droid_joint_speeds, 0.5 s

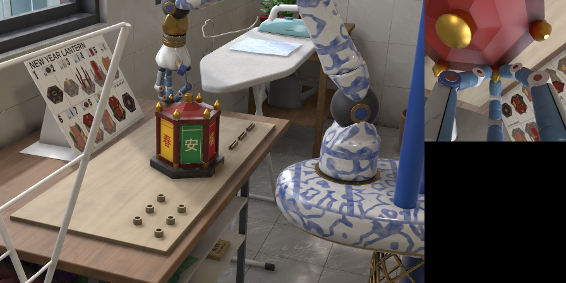R joints -12 21 -27 95 3 60 -10, 527 -105 184, 8 -14 -99, 99 -7 9, 11, tips 0 -14 145, 13 7 146, -11 6 146. Torso joints 466. Base. Camera 187 1442 671, 14 -92 -36, -99 -16 3

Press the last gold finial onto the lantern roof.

[0.00, -0.01, 0.00, 0.00, -0.01, 0.01, 0.00, 1.00, 0.000, -0.032, 0.017, 0.040, 0.027, 0.029, -0.043, 0.023, 0.029, -0.001, 0.000, 0.000, 0.000]
